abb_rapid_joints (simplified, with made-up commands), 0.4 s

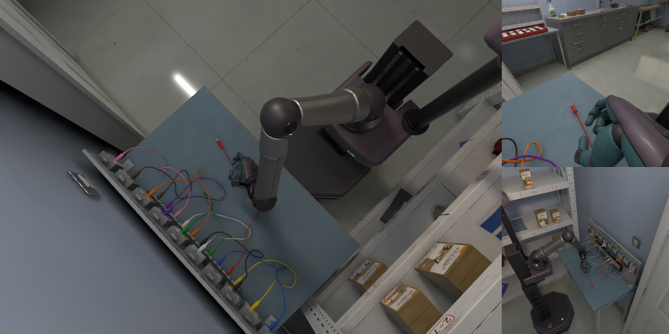R joints 23 57 30 104 102 -75 37, 480 -169 95, 41 -48 -78, -82 -56 -9, 8, tips 17 30 107, 18 64 108, 7 44 74, -10 40 66, -21 39 60. Torso joints 746. Base. Camera 570 37 1497, -10 -11 -99, -74 68 0
MoveAbsJ [23.2,57.2,29.7,103.6,102.2,-75.3,37.2], v10, fine, tool0;
g_MoveTo 8.5;
Set_thumb [17.3,30.3,106.8];
Set_index [17.6,63.9,107.5];
Set_middle [6.7,43.6,73.9];
Set_ring [-9.9,40.0,66.2];
Set_little [-21.0,39.1,59.7];
Set_torso [746.2];
Set_base [0.0,0.0,0.0];

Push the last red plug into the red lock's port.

MoveAbsJ [32.7,71.1,27.4,75.2,126.9,-88.4,32.6], v300, fine, tool0;
g_MoveTo 9.1;
Set_thumb [17.2,30.2,106.8];
Set_middle [6.6,43.7,74.1];
Set_ring [-10.0,39.9,66.1];
Set_little [-21.6,39.1,60.1];
